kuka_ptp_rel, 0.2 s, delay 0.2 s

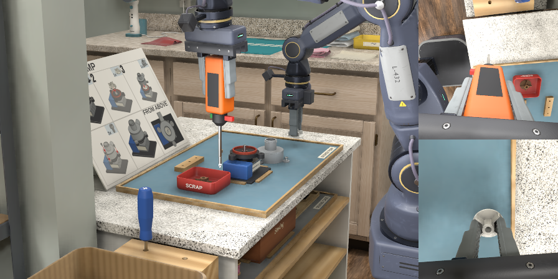R joints -14 29 -25 94 -9 56 -4, 483 -274 52, 0 0 -100, 3 -100 0, 22. L joints 8 9 7 75 -16 97 -103, 420 319 280, -1 -9 -100, 98 -18 0, 42. Torso joints 459. Base. Camera -157 1469 546, 44 -85 -27, -89 -46 -1

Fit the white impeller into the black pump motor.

R: PTP_REL {A1 -3.84, A2 -0.15, A3 0.86, A4 -0.97, A5 -0.33, A6 2.56, A7 4.32}
R: GRIP(0.1)
L: GRIP(32.2)
